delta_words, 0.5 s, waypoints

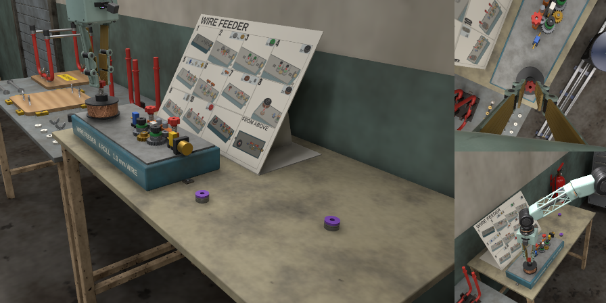R -377 296 1279, 0 100 0, -56 0 -83, 28. Base. Camera 1308, 0 38 92, 100 -1 0

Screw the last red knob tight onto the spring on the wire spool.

R down 1 away 1 cw 47 close 28 B500500500
